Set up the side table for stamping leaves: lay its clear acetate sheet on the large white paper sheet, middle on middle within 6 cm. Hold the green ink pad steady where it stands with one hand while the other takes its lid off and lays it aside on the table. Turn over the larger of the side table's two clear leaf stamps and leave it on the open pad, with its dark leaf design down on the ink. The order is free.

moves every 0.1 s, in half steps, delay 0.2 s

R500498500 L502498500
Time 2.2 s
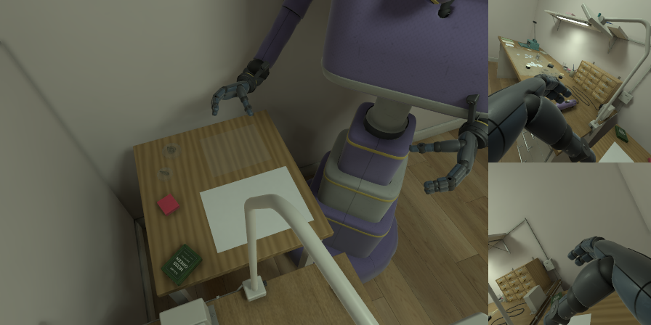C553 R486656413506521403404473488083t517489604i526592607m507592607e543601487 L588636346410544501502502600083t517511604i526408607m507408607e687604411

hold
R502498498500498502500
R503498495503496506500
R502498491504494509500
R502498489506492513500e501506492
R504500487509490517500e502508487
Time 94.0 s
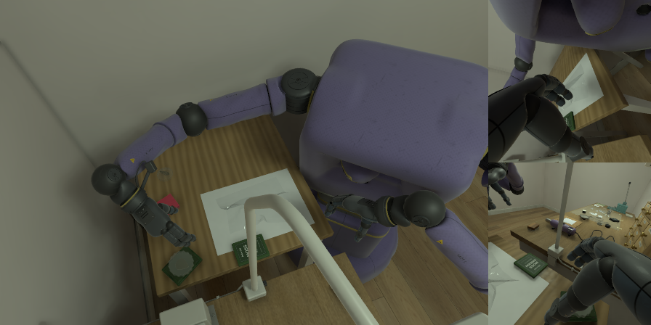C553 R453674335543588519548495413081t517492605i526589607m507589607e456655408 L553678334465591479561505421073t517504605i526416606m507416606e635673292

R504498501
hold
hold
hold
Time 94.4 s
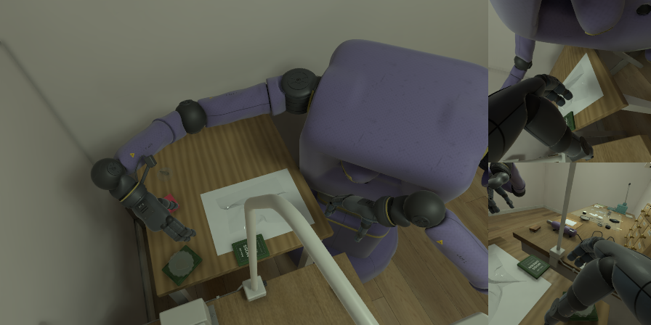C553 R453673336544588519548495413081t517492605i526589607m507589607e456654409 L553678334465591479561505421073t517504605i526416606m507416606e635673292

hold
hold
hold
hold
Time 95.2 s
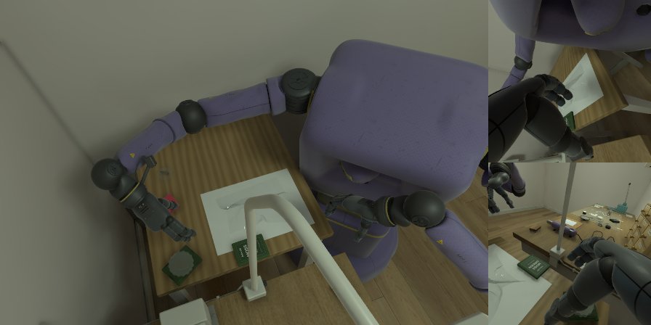C553 R453673336544588519548495413081t517492605i526589607m507589607e456654409 L553678334465591479561505421073t517504605i526416606m507416606e635673292

done
